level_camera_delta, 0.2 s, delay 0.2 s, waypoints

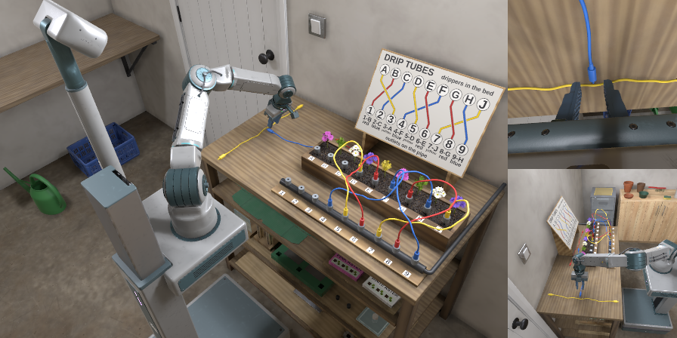R -19 1086 1459, -25 93 26, -72 0 -69, 30. Base. Camera 1149, -6 68 73, 100 9 0

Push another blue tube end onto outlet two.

R498501504501500500500 B500500499
